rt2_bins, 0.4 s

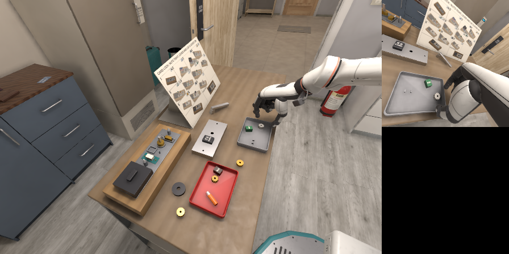R 493 -384 57, 2 0 -100, 93 -36 2, 35, tips 21 27 176, 22 105 178, 9 62 106, -14 57 94, -31 56 84. Base. Camera 444 241 581, 41 -58 -70, -85 -53 -7

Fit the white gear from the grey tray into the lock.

0 129 128 126 128 128 128 198 128 132 128 128 124 128 128 128 128 128 128 128 128 128 128 128 128 128
